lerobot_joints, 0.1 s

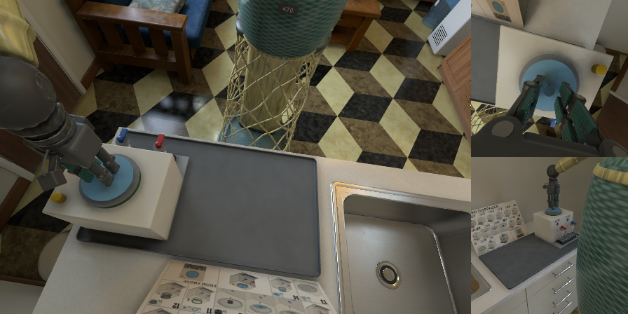R joints 131 36 31 95 124 60 29, 793 -305 255, 0 0 -100, 6 -100 0, 32. Torso joints 812. Base. Camera 919 -3 708, -46 -6 -88, -24 97 6
{"j1.pos": 130.8, "j2.pos": 35.6, "j3.pos": 30.9, "j4.pos": 95.3, "j5.pos": 124.2, "j6.pos": 60.1, "j7.pos": 29.2, "grip.pos": 28, "t1.pos": 812.1, "forward.pos": 0.0, "left.pos": 0.0, "turn_left.pos": 0.0}

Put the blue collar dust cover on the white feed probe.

{"j1.pos": 133.0, "j2.pos": 36.2, "j3.pos": 31.2, "j4.pos": 96.0, "j5.pos": 124.8, "j6.pos": 62.0, "j7.pos": 29.2, "grip.pos": 64, "t1.pos": 812.0, "forward.pos": 0.1, "left.pos": 0.0, "turn_left.pos": 0.0}
